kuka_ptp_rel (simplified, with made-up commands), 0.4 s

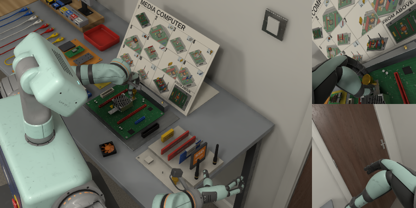R joints 1 13 -12 143 11 -72 111, 439 -176 257, 72 60 -35, 67 -74 11, 81, tips 13 -10 103, 18 89 104, 3 90 105. L joints 14 53 -15 108 50 -99 100, 457 413 63, 0 -1 -100, -75 -66 1, 27, tips 13 -19 104, 18 -59 105, 4 -59 106. Torso joints 289. Base. Camera -85 -733 1306, 34 61 -72, 88 -48 1

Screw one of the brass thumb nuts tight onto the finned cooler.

R: PTP_REL {A1 -0.11, A2 -0.07, A3 -0.13, A4 0.23, A5 -0.13, A6 -0.11, A7 -0.01}
L: PTP_REL {A1 7.98, A2 -23.00, A3 11.98, A4 -10.46, A5 -0.27, A6 -42.03, A7 39.15}
L: GRIP(20.3)
L: SET_thumb({thumb_x 0.0, thumb_y 0.1, thumb_z 0.2})
L: SET_index({index_x 0.4, index_y 7.2, index_z -0.3})
L: SET_middle({middle_x 0.0, middle_y 7.4, middle_z -0.2})
